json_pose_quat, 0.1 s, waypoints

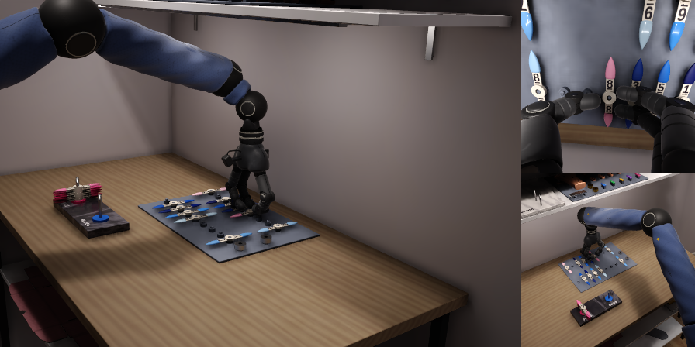R 729 -905 20, -3 -4 -100, 61 79 -4, 21, tips 0 -22 159, 15 21 160, -15 21 160. Base. Camera -592 -1293 534, 92 26 -29, 28 -96 3
{"arm": {"position": [0.729, -0.905, 0.020], "rotation": [0.006, -0.322, -0.946, 0.021], "gripper": 0.021, "thumb": [0.000, -0.022, 0.159], "index": [0.015, 0.021, 0.160], "middle": [-0.015, 0.021, 0.160]}, "base": [0.000, 0.000, 0.000]}

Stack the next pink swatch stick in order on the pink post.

{"arm": {"position": [0.729, -0.905, 0.016], "gripper": 0.011, "thumb": [0.000, -0.017, 0.159], "index": [0.015, 0.016, 0.160], "middle": [-0.015, 0.016, 0.160]}}
